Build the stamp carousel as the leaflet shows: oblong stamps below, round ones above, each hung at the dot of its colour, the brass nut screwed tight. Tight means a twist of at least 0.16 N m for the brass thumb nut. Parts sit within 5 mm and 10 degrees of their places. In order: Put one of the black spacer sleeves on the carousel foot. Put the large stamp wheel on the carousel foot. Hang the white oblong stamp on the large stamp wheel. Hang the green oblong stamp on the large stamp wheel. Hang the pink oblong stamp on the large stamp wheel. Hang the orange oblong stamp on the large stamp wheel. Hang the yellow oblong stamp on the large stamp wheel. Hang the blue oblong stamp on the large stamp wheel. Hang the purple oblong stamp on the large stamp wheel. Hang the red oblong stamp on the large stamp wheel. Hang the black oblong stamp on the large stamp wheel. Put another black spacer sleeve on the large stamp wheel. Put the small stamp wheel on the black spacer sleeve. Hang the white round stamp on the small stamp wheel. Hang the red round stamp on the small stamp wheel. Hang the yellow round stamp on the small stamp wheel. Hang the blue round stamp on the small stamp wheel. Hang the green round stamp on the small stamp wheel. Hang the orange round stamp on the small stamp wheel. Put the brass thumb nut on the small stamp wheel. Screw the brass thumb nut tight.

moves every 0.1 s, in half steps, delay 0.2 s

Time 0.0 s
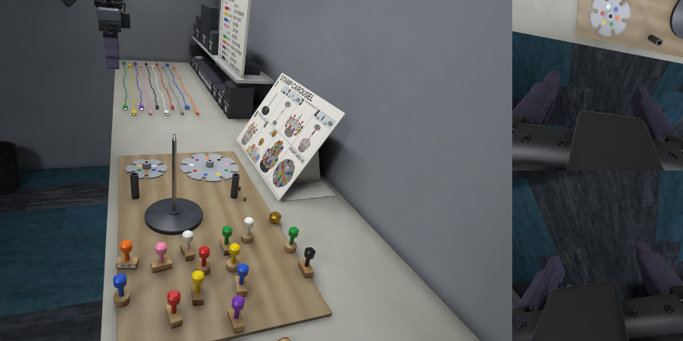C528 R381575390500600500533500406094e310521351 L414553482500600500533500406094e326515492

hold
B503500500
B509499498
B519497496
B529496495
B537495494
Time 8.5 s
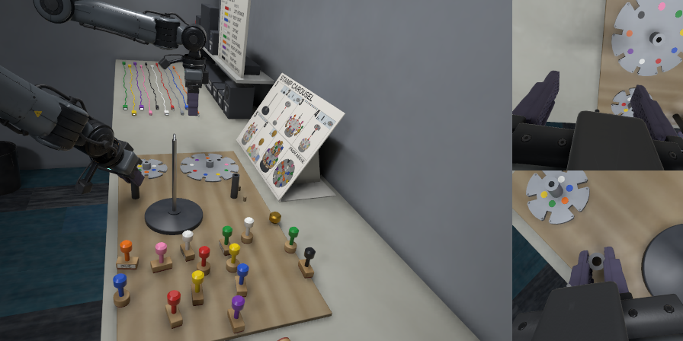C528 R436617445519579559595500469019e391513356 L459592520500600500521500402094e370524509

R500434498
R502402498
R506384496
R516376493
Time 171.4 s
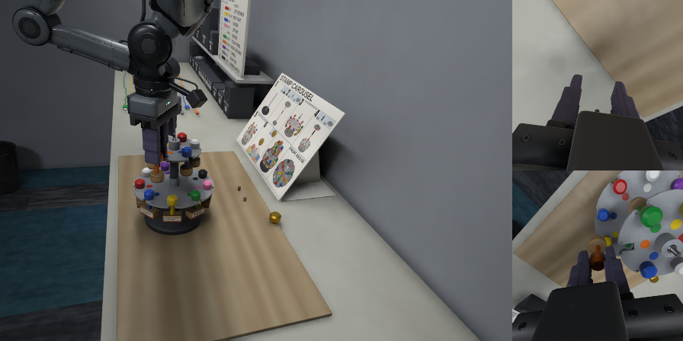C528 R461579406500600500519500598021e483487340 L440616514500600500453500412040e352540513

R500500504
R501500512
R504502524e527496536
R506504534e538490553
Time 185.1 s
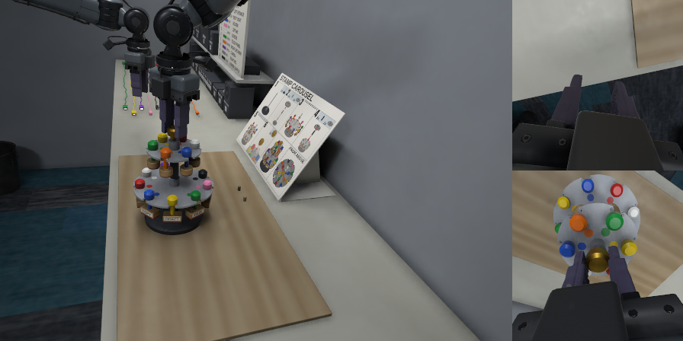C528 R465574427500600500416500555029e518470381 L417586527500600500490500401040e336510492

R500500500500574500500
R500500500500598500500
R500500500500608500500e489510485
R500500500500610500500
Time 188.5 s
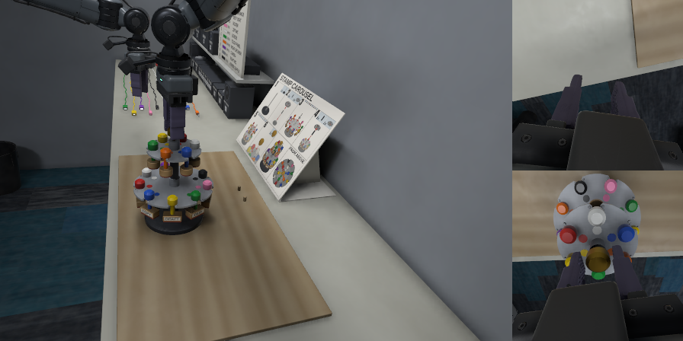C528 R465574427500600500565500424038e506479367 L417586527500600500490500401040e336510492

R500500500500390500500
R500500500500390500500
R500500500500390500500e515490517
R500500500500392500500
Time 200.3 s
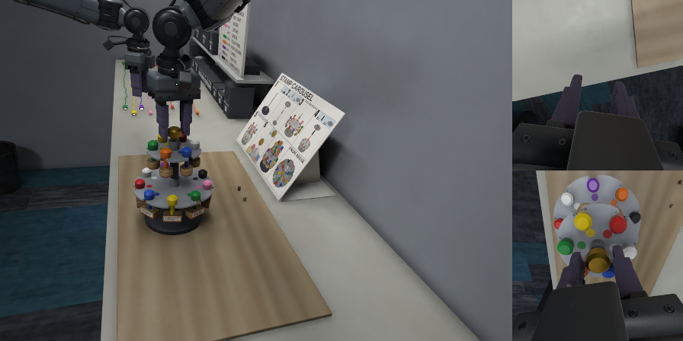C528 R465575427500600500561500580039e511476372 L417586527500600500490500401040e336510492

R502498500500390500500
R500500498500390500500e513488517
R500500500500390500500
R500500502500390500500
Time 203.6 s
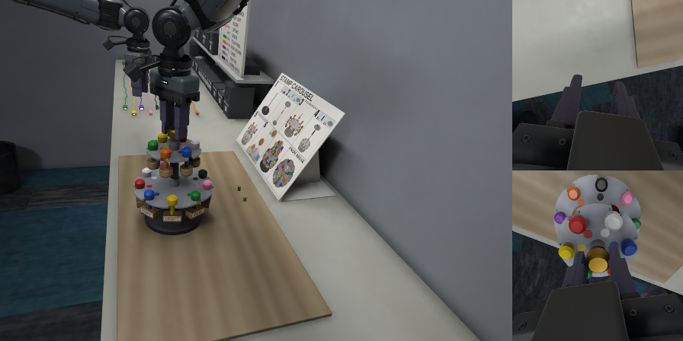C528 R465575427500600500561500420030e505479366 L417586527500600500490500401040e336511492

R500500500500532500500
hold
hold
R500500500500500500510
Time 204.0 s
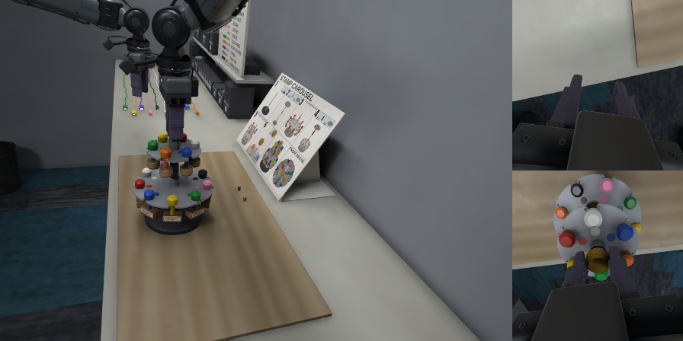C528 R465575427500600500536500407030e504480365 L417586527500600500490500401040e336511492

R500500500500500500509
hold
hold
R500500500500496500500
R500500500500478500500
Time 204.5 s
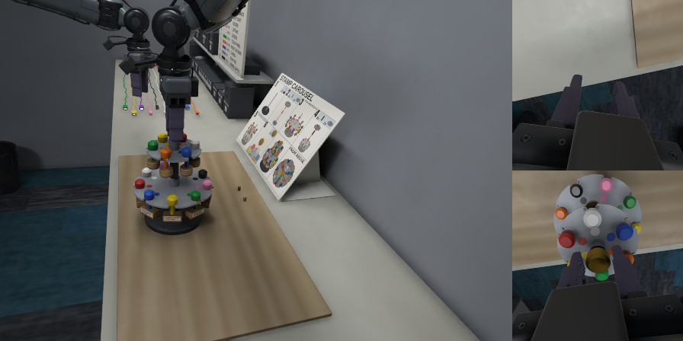C528 R465575427500600500535500407040e504480365 L417586527500600500490500401040e336511492

R500500500500456500500
R500500500500426500500e511492513
R498500500500402500500
R500500500500392500500
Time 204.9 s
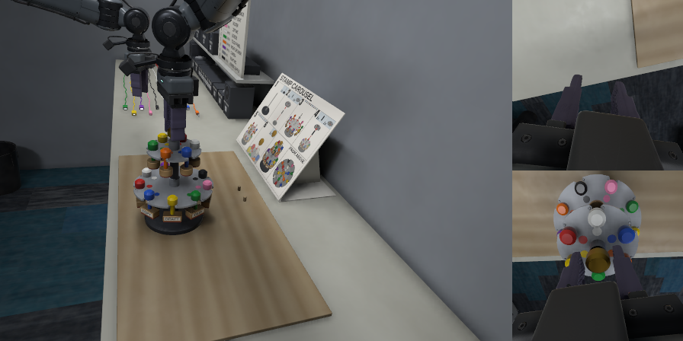C528 R465575427500600500557500418039e506479367 L417586527500600500490500401040e336511492

R500500498500390500500
R500500500500390500500e515492517
R500500500500390500500
R500500502500390500500
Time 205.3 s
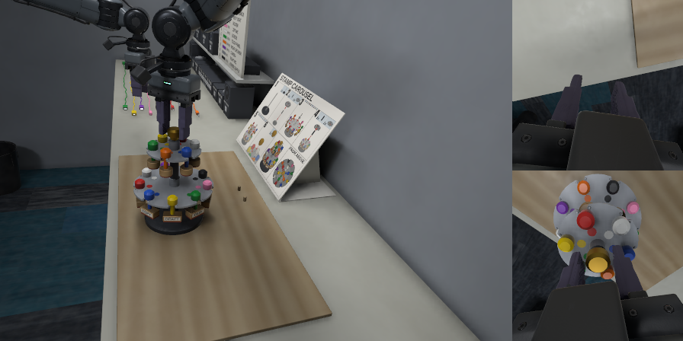C528 R465575427500600500599500487039e508478369 L417586527500600500490500401040e336511492

R500500500500392500500e513490517
R500500500500390500500
R500500500500390500500
R500500500500390500500e513490517
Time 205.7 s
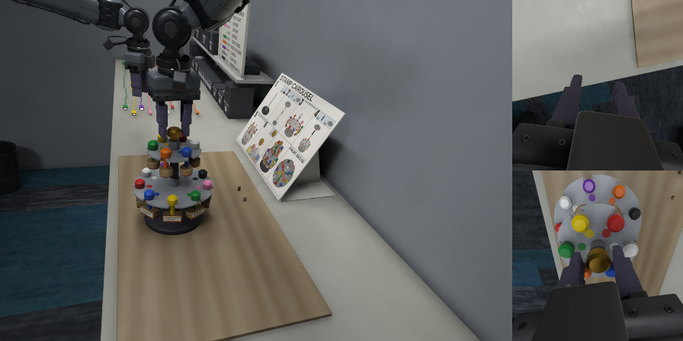C528 R465575427500600500576500565039e511476372 L416586527500600500490500401040e336510492

R500500500500390500500
R500500500500390500500e515488519
R500500500500392500500
R500500500500392500500
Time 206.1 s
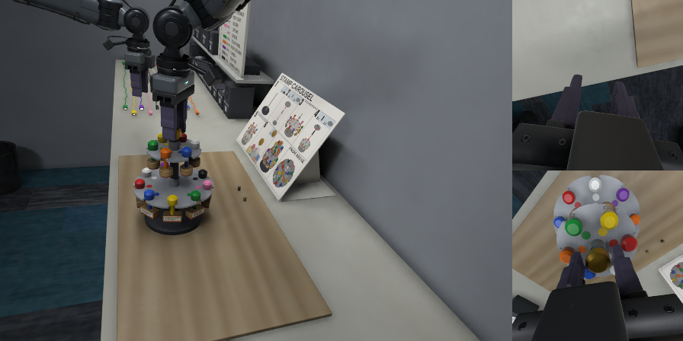C528 R465575427500600500491500600039e514473376 L417586527500600500490500401040e336510492

R500500500500394500500e513488519
R500500500500414500500
R500500500500440500487
R500500500500468500500
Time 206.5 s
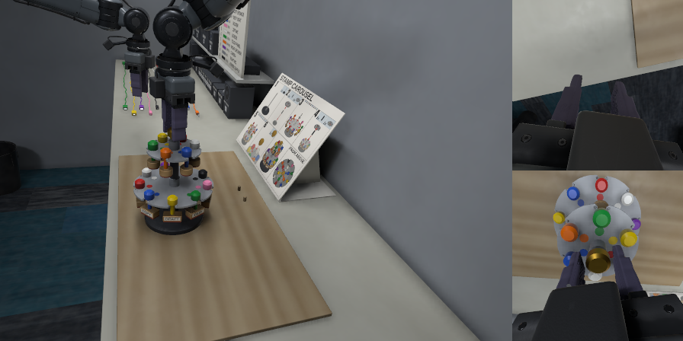C528 R465575427500600500425501566039e517471381 L417586527500600500490500401040e336510492

hold
hold
hold
hold
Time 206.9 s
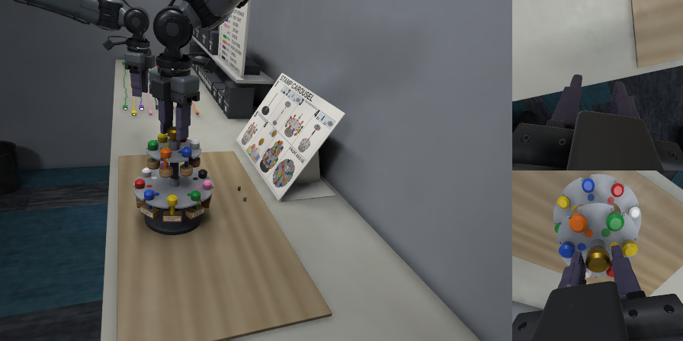C528 R465575427500600500416501554030e517471381 L417586527500600500490500401040e336510492

R500500498500504500495
R500500498500522500500
R500500500500544500500e497504492
R500500500500572500500
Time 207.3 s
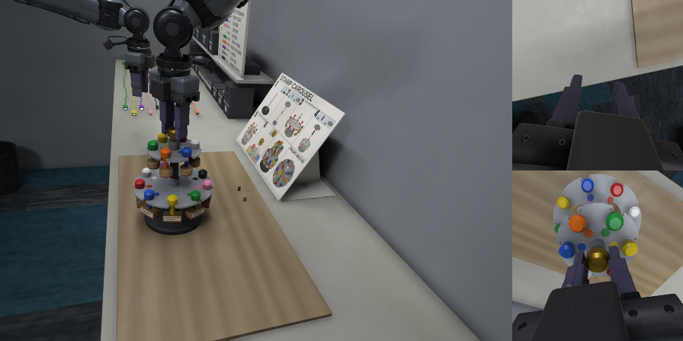C528 R465575427500600500423500564029e517471381 L417586527500600500490500401040e336510492

R500500500500598500500
R500500500500608500500e488510479
R500500500500610500500
R500500500500610500500
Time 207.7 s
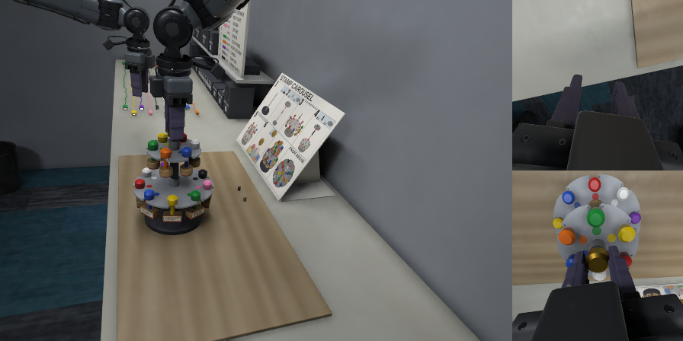C528 R465575427500600500486500599029e515473377 L417586527500600500490500401040e336510492

R500500500502610500500e485508481
R500500500500610500500
R500500500500610500500
R500500500500610500500e487508485
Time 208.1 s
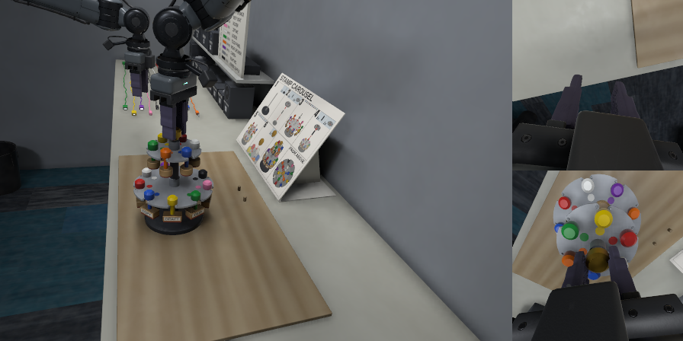C528 R465575427500600500565500576029e512475373 L417586527500600500490500401040e336510492

R500500500500610500500
R500500500500610500500
R500500500500610500500e489508489
R500500500500610500500
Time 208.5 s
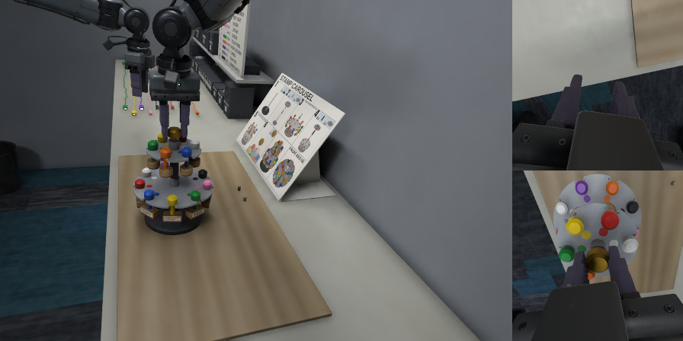C528 R465575427500600500600500502029e509477369 L417586527500600500490500401040e336510492

R500500500500610500500
R500500500500610500500
R500500500500606500500e489506493
R500500500500586500500
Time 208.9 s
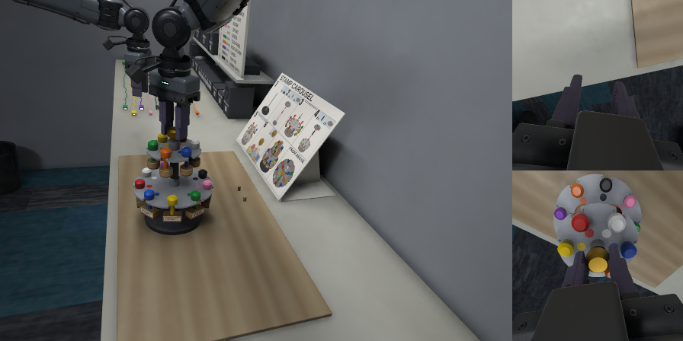C528 R465575427500600500568500427029e506479367 L417586527500600500490500401040e336511492

R500500500500560500500
R500500500500532500500
hold
hold
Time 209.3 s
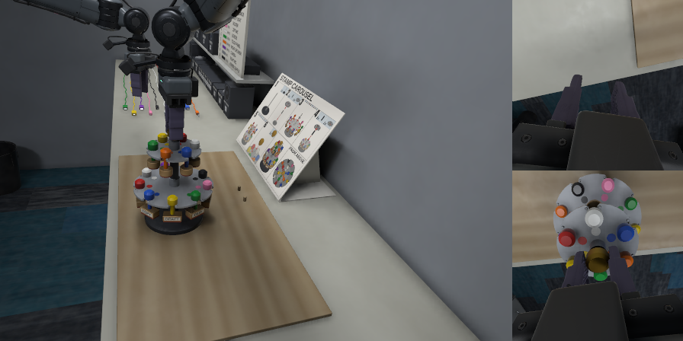C528 R465575427500600500536500407029e504480365 L417586527500600500490500401040e336510492

R500500500500500500510
R500500500500500500509
hold
hold
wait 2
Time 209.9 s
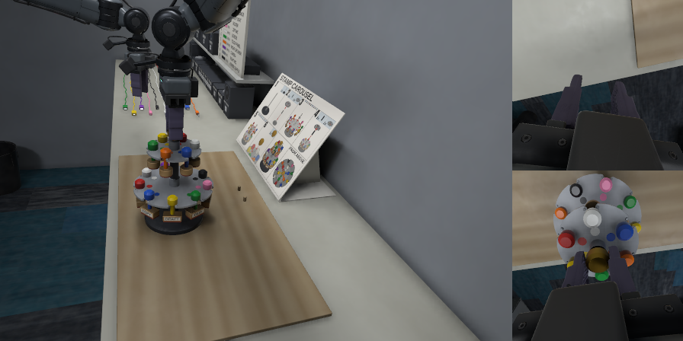C528 R465575427500600500535500407036e504480365 L417586527500600500490500401040e336510492

R500500500500496500500
R500500500500478500500
R500500500500456500500
R500500500500428500500
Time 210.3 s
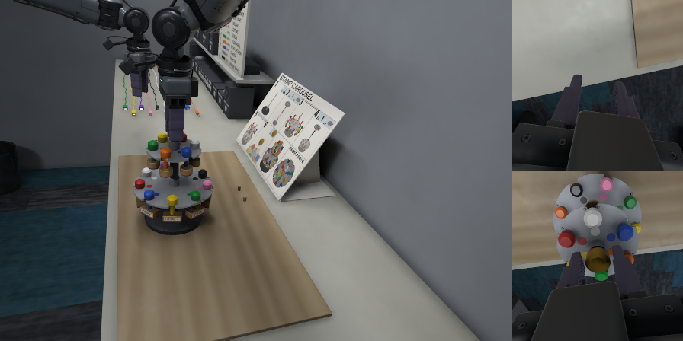C528 R465575427500600500542500409038e504480366 L417586527500600500490500401040e336510492

R500500500500402500500e515492515
R500500500500392500500
R500500500500390500500
R498500498500390500500
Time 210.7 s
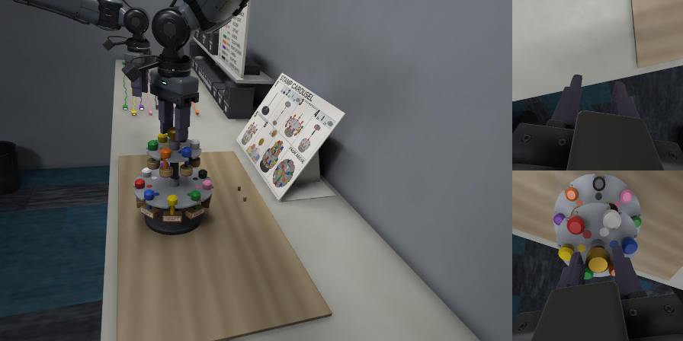C528 R465575427500600500594500466038e507479368 L417586527500600500490500401040e336511492

R500500500500390500500e515490517
R500500502500390500500
R502500502500390500500
R500500498500390500500e513490515
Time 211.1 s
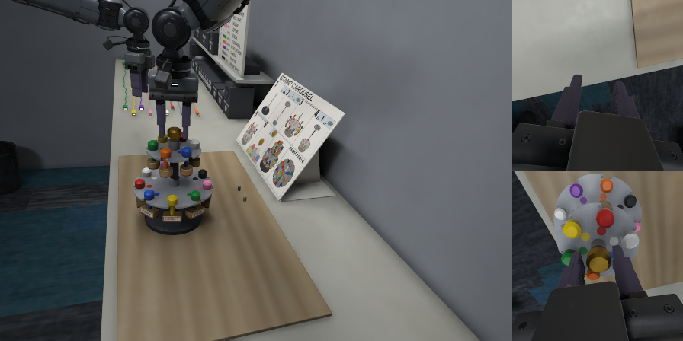C528 R465575427500600500588500548038e510477371 L417586527500600500490500401040e336511492

R500500498500390500500
R500500502500390500500
R500500500500390500500e513488519
R500500500500390500500
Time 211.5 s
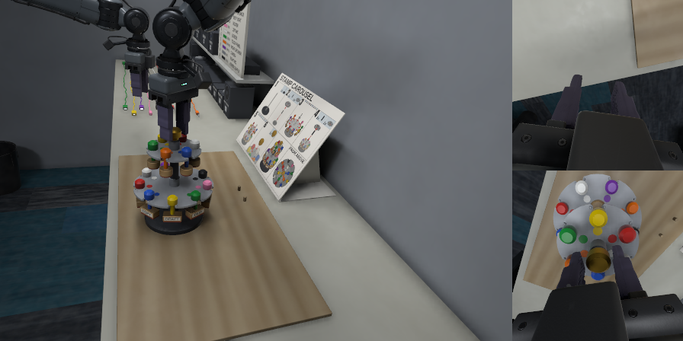C528 R465575427500600500533500595038e513475374 L417586527500600500490500401040e336511492

R500500500500390500500
R500500500500390500500e516488521
R500500500500396500500
R500500500500416500500
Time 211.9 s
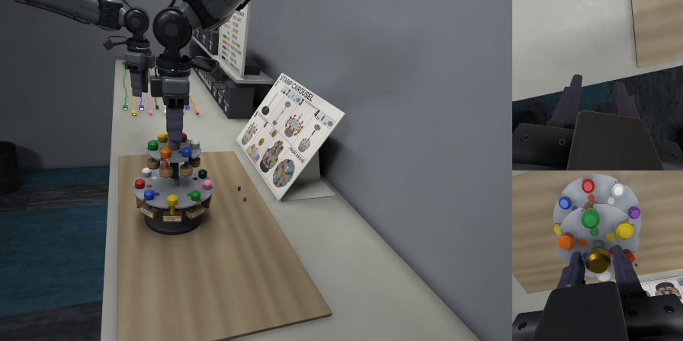C528 R465575427500600500451500587038e516472379 L417586527500600500490500401040e336510492

R498500500500440500488
R500498500500468500500
hold
hold
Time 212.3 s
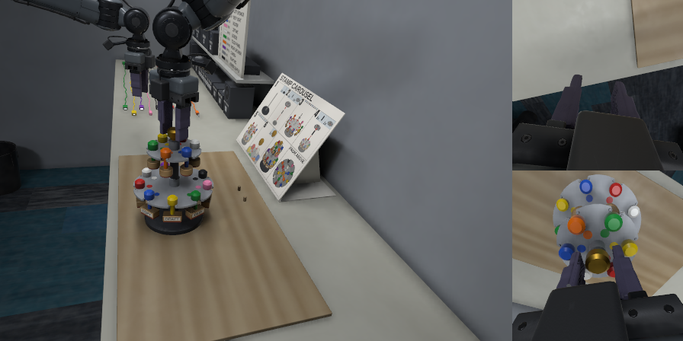C528 R465575427500600500416501554030e517471381 L417586527500600500490500401040e336510492

R500500500500504500500
R500500500500522500500
R500500500500544500496
R500502500500574500500e493506486
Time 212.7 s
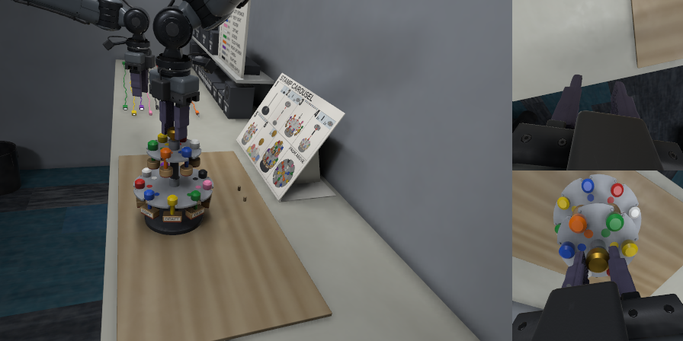C528 R465575427500600500423501564029e517471381 L417586527500600500490500401040e336510492

R500502500500598500500
R500502500500608500500
R500502500502610500500e486510479
R500502500500610500500
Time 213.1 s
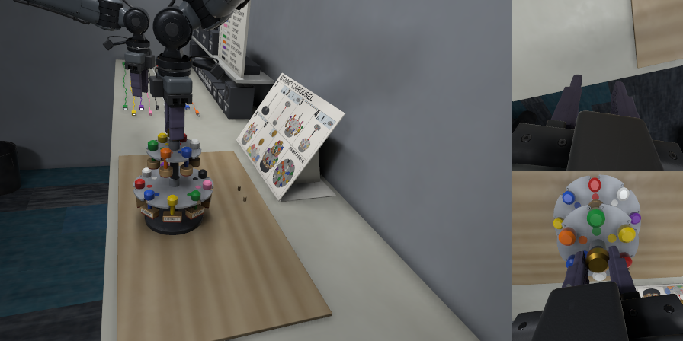C528 R465575427500600500476500597029e515473377 L417586527500600500490500401040e336510492

R500502500500610500500
R500502500500610500500
R500502500500612500500e487508485
R500502500500610500500
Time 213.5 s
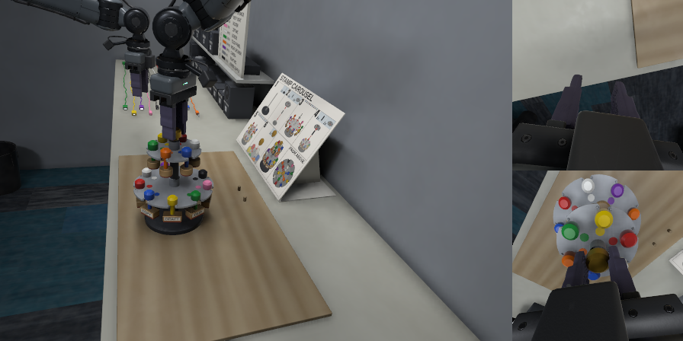C528 R465575427500600500565500576029e512476373 L417586527500600500490500401040e336511492

R500502500500610500500
R500502500500610500500
R500502500500610500500e489508489
R500502500500610500500
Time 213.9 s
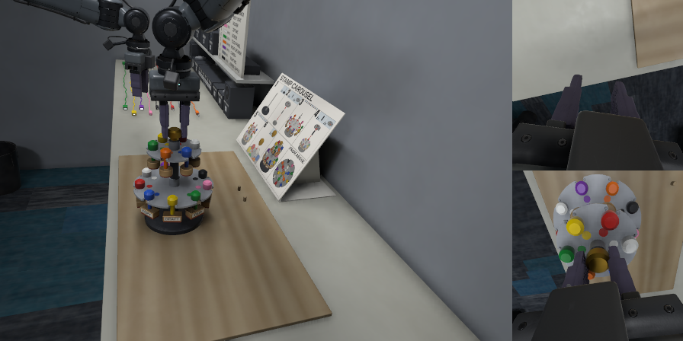C528 R465575427500600500599500512029e508478370 L417586527500600500490500401040e336510492

R500502500500610500500
R500502500500610500500
R500502500500606500500e489506491
R500502500500586500500
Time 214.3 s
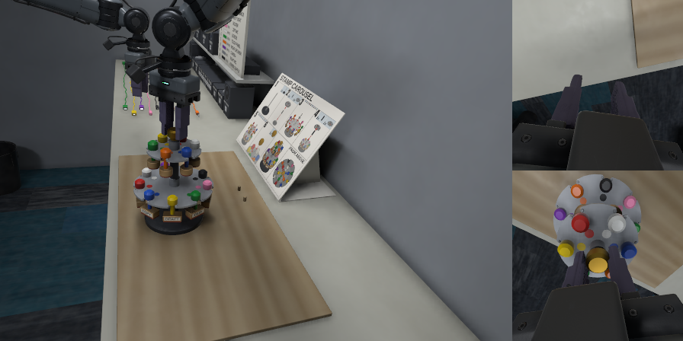C528 R465575427500600500568500427029e505480367 L417586527500600500490500401040e336510492

R500502500500560500500
R500502500500532500500
hold
hold
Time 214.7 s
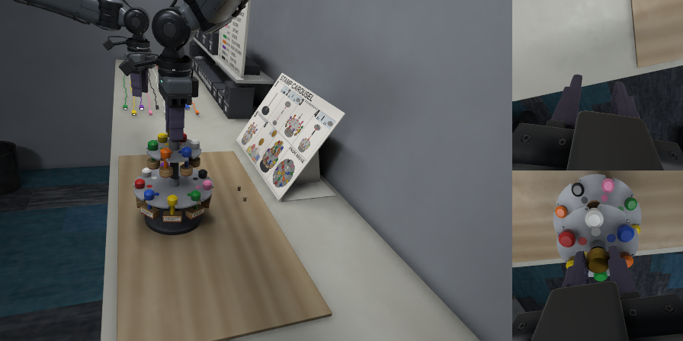C528 R465575427500600500535500406029e504480365 L417586527500600500490500401040e336510492

R500502500500500500510
R500502500500500500509
hold
hold
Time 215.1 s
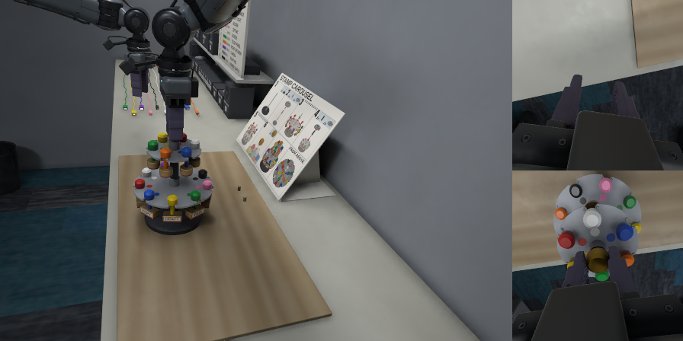C528 R465575427500600500535500406030e504480365 L417586527500600500490500401040e336510492

R500500500500498500500
hold
R500500500500496500500
R500500500500478500500
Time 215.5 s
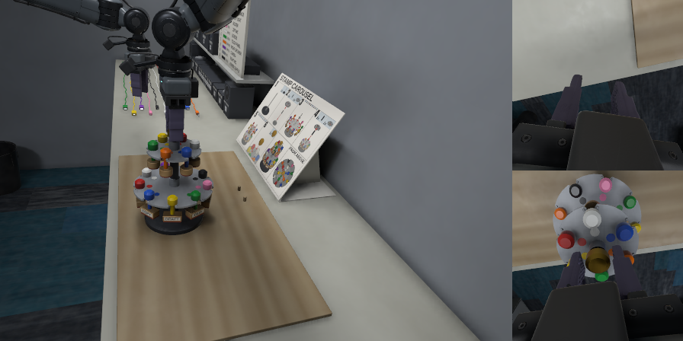C528 R465575427500600500536500407038e504480365 L417586527500600500490500401040e336510492

R500500500500456500500
R500500500500426500500e513494511
R500500500500402500500
R500500502500392500500
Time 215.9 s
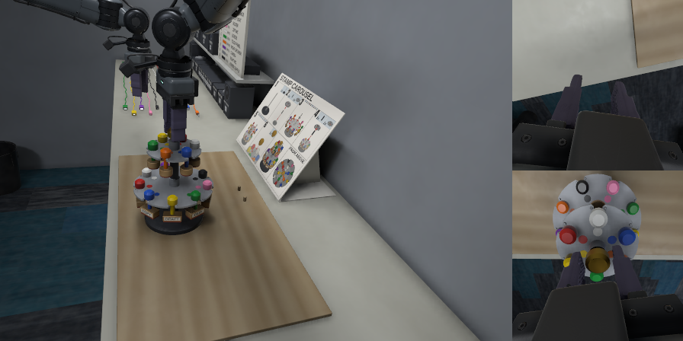C528 R465575427500600500565500424038e505480367 L417586527500600500490500401040e336510492

R498500500500390500500
R500500500500390500500e515490513
R500500500500390500500
R500500500500390500500
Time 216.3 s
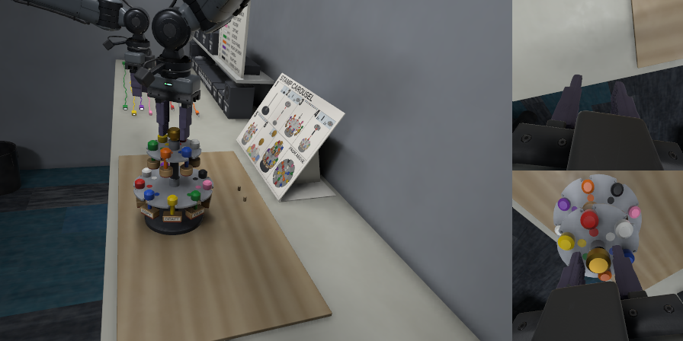C528 R465575427500600500600500507038e508478369 L417586527500600500490500401040e336511492

R500500498500390500500e515488515
R500500500500390500500
R500500502500390500500
R498500500500390500500
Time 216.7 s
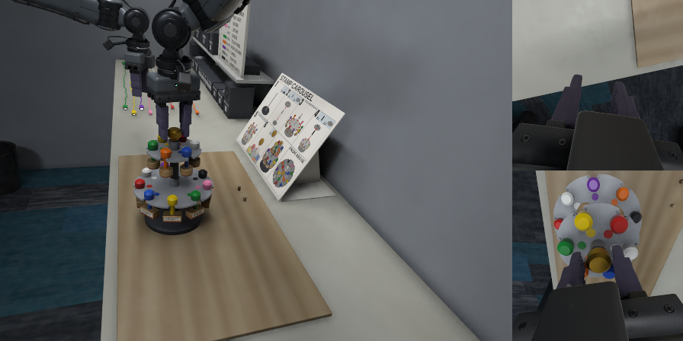C528 R465575427500600500569500573038e511476372 L417586527500600500490500401040e336511492

R500500500500396500500e515488517
R500500500500422500500
R502500500500452500483
R500500498500478500500
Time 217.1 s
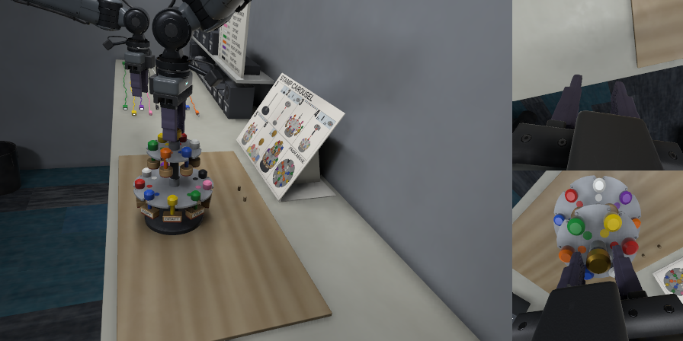C528 R465575427500600500498500600038e514474376 L417586527500600500490500401040e336511492

hold
hold
R500500500500500500500
hold
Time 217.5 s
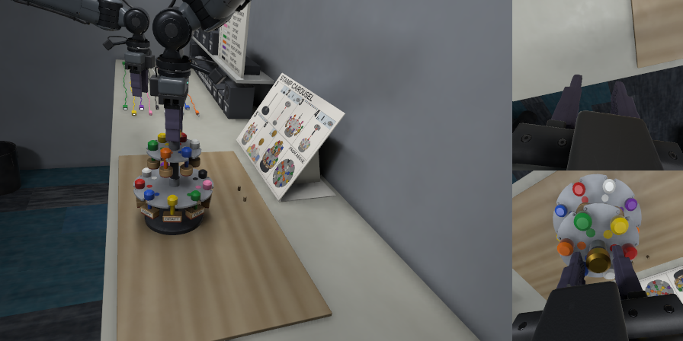C528 R465575427500600500492500600030e514474376 L417586527500600500490500401040e336511492

R500500500500504500500
R500500500500522500500
R500500500500544500500
R500500500500574500500
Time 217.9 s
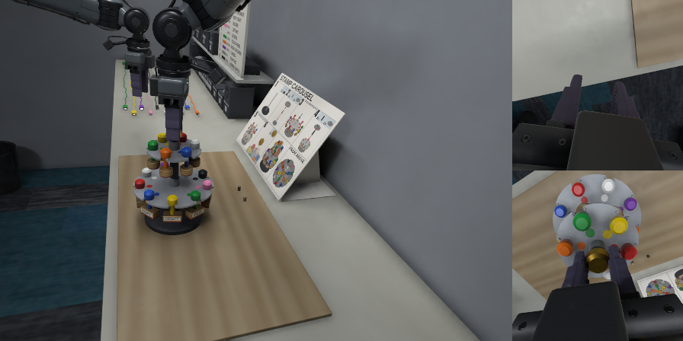C528 R465575427500600500499500600029e514474376 L417586527500600500490500401040e336511492

R500500500500598500500e491506487
R500500500500608500500
R500500500500610500500
R500500500500610500500
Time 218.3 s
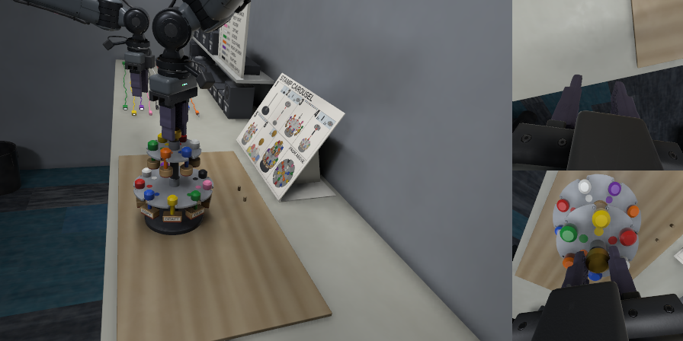C528 R465575427500600500562500578029e511476373 L417586527500600500490500401040e336510492

R500500500500610500500e489508489
R500500500500610500500
R500500500500608500500
R500500500500600500500
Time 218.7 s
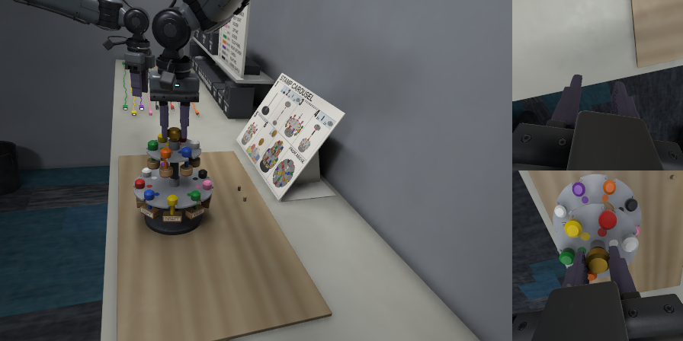C528 R465575427500600500600500495029e508478370 L417586527500600500490500401040e336510492

R500500500500590500500e491506491
R500500500500572500500
R500500500500554500500
R500500500500546500500
